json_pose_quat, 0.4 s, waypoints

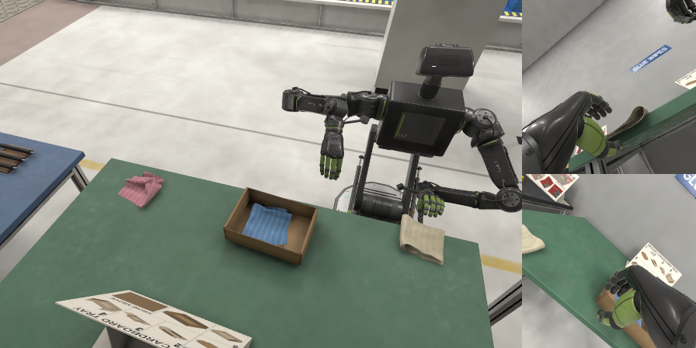R 462 -289 166, 25 5 -97, 95 17 26, 40, tips 15 19 125, 21 74 126, 4 74 126, -12 75 121, -27 77 109. L 435 63 3, 99 -7 -15, -15 -1 -99, 57, tips 15 -11 124, 21 -83 125, 4 -82 125, -12 -83 122, -28 -85 109. Base. Camera 1294 -276 1014, -64 -22 -73, -31 95 -2
{"right": {"position": [0.462, -0.289, 0.166], "rotation": [0.083, 0.638, 0.759, 0.099], "gripper": 0.040, "thumb": [0.015, 0.019, 0.125], "index": [0.021, 0.074, 0.126], "middle": [0.004, 0.074, 0.126], "ring": [-0.012, 0.075, 0.121], "little": [-0.027, 0.077, 0.109]}, "left": {"position": [0.435, 0.063, 0.003], "rotation": [0.440, -0.520, 0.551, -0.482], "gripper": 0.057, "thumb": [0.015, -0.011, 0.124], "index": [0.021, -0.083, 0.125], "middle": [0.004, -0.082, 0.125], "ring": [-0.012, -0.083, 0.122], "little": [-0.028, -0.085, 0.109]}, "base": [0.000, 0.000, 0.000]}

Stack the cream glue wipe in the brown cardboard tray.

{"right": {"thumb": [0.015, 0.020, 0.125], "little": [-0.027, 0.076, 0.109]}, "left": {"position": [0.441, 0.063, -0.001], "rotation": [0.465, -0.496, 0.530, -0.506]}}
